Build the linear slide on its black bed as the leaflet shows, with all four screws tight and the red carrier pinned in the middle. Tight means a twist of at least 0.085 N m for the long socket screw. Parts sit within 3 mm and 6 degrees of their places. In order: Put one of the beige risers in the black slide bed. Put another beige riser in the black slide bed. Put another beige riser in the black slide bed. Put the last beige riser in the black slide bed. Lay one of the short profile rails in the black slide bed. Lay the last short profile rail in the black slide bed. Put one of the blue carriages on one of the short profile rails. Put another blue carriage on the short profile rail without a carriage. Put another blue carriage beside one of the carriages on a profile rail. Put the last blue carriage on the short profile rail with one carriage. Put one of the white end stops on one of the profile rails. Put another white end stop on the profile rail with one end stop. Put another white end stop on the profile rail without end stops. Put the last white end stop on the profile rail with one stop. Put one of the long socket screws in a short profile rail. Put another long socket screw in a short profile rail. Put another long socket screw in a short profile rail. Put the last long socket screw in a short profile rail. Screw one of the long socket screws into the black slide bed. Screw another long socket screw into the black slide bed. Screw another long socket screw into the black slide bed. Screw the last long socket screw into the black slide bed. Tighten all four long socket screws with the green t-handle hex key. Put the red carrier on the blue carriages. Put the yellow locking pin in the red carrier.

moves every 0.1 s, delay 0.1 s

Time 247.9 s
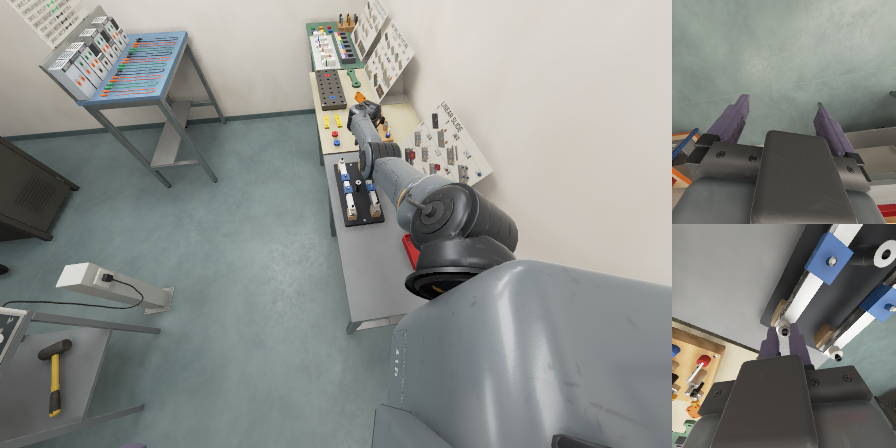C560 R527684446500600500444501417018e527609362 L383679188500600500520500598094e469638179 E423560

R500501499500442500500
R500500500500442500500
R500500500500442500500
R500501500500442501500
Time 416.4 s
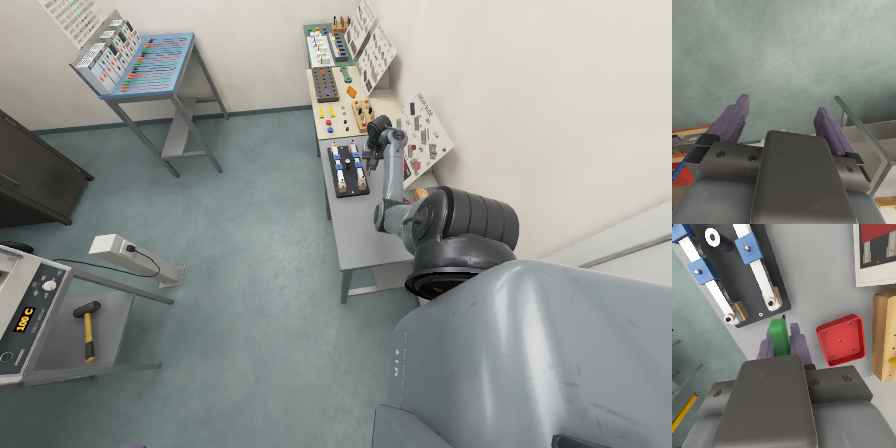C560 R534682430500600507600500502020e538634341 L378677192500600500523500597094e465637181 E423560

R488506513495495500500
R493504508496498500500
R497503504
hold
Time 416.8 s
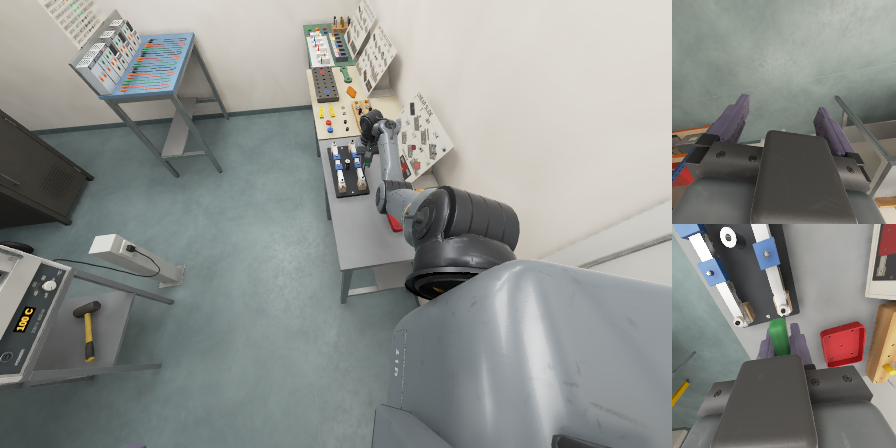C560 R532685433500600500600500507020e542628347 L384678189500600500521500598094e470638179 E423560

hold
hold
hold
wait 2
R500504499
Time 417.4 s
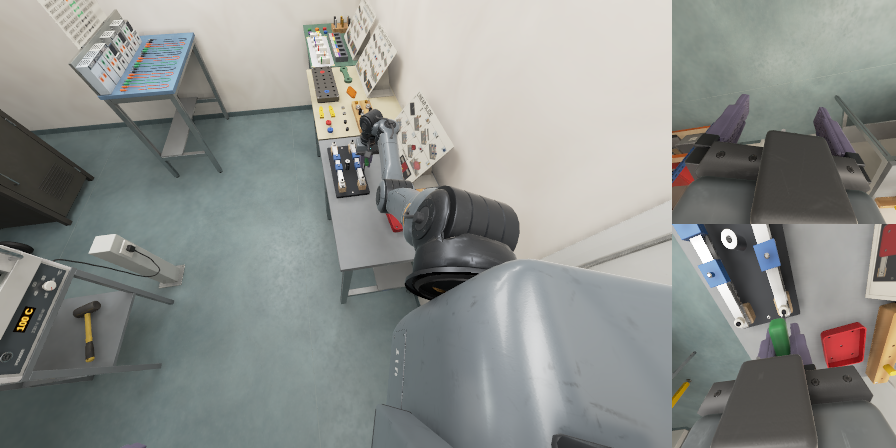C560 R530684434500600500600500506020e539628348 L378677192500600500523500597094e465637181 E423560

R500508498
R500508499
R500505500
R500502500
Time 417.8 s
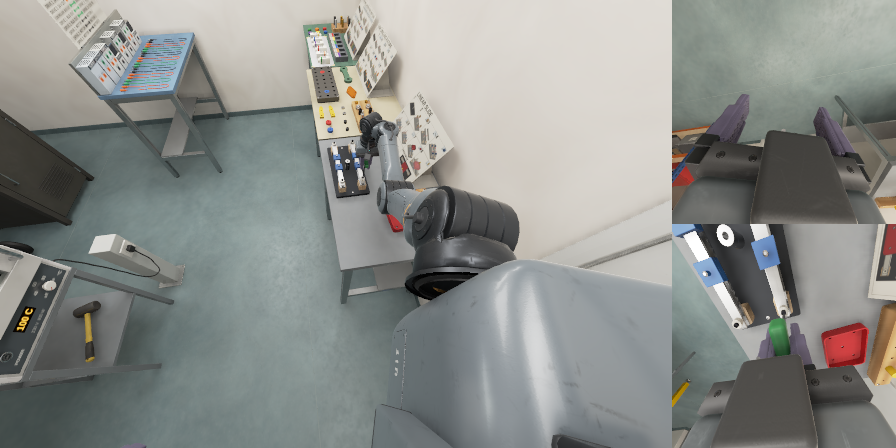C560 R533688433500600500600500507020e543629347 L384678189500600500521500598094e470638179 E423560

R500501500
hold
hold
hold
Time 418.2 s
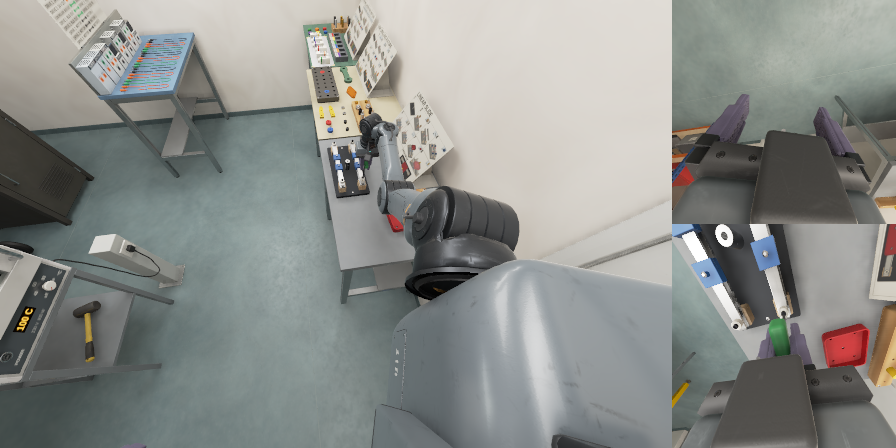C560 R533688433500600500600500507020e543629347 L384678189500600500521500598094e470638179 E423560

hold
hold
hold
hold
hold
R500499500
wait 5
R500499500
hold
